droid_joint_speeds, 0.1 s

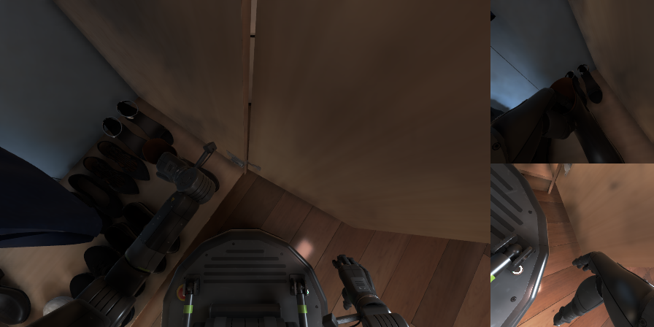R joints -40 10 5 122 0 -35 5, 113 -288 171, -34 -13 -93, 94 1 -34, 96, tips 15 -12 123, 21 104 125, 4 106 125, -13 106 122, -28 102 104. L joints 23 13 -33 99 -41 -86 102, 478 220 188, 20 9 -98, -45 -88 -17, 2, tips 15 -43 123, 23 -60 125, 6 -59 125, -9 -40 62, -21 -40 56. Torso joints 8. Base. Head 0 46. Camera 311 0 872, 24 0 -97, 0 -100 0

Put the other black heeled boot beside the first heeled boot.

[0.00, 0.00, 0.00, 0.00, 0.00, 0.00, 0.00, 0.00, 0.000, 0.000, 0.000, 0.000, 0.000, 0.000, 0.000, 0.000, 0.000, 0.000, 0.000, 0.000, 0.000, 0.000, 0.000, -0.04, -0.05, -0.02, 0.32, -0.06, -0.24, -0.19, 1.00, 0.009, -0.038, -0.030, -0.006, 0.019, -0.021, 0.005, 0.023, -0.016, -0.009, -0.001, -0.018, -0.005, 0.007, -0.014, 0.000, 0.000, 0.000, 0.00, 0.00, 0.00]
